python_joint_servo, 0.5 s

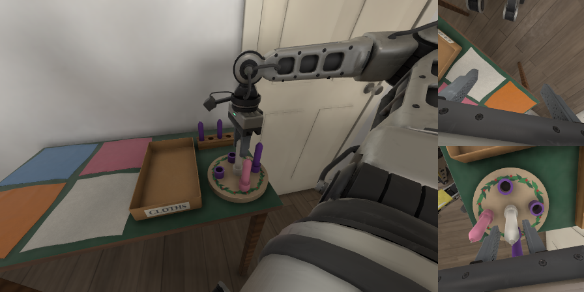R joints -1 112 10 126 -67 84 -25, 314 -340 865, 1 0 -100, 88 -47 1, 40. L joints 142 41 -111 103 -49 97 -122, 366 170 1005, 0 0 -100, 0 100 0, 110. Torso joints 227. Base. Head -43 36. Camera 104 -60 1116, 60 -55 -58, -68 -73 0
right.servo_j([-0.022, 1.956, 0.181, 2.197, -1.176, 1.465, -0.431])
right.gripper.move(0.040)
left.servo_j([2.487, 0.709, -1.934, 1.797, -0.862, 1.695, -2.136])
left.gripper.move(0.110)
torso.move(0.227)
base.move(0.000, 0.000, 0.000)
head.move(-0.749, 0.620)

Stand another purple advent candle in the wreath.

right.servo_j([-0.031, 2.073, 0.313, 2.013, -1.002, 1.580, -0.543])
left.servo_j([2.486, 0.708, -1.934, 1.796, -0.862, 1.695, -2.136])
head.move(-0.747, 0.622)
